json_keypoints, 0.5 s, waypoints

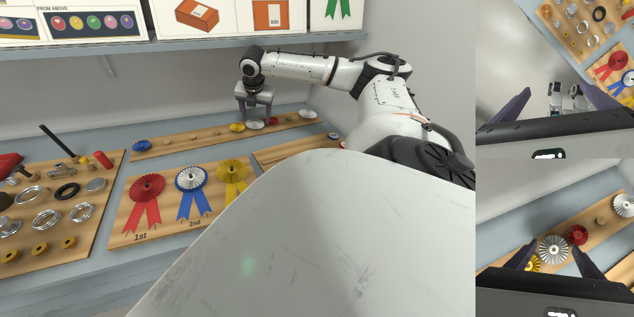R 429 -579 50, 12 -39 -91, -95 -30 0, 91. L 382 198 248, 0 0 -100, 30 -95 0, 128. Base. Head -52 46. Camera 120 -63 414, 43 -55 -72, -78 -62 0
{"right": {"points": [413.9, -532.5, 159.3, 481.7, -562.0, 49.7, 375.9, -595.4, 49.4]}, "left": {"points": [381.9, 198.6, 367.6, 404.0, 127.6, 247.9, 359.1, 268.6, 247.4]}, "base": [0.0, 0.0, 0.000], "head": [-0.902, 0.801]}

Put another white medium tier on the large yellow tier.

{"right": {"points": [414.6, -531.9, 144.5, 475.8, -563.5, 34.9, 383.4, -592.7, 34.6]}, "left": {"points": [382.1, 198.6, 367.3, 404.2, 127.5, 247.6, 359.4, 268.6, 247.1]}, "base": [-0.1, 0.0, 0.000], "head": [-0.901, 0.800]}
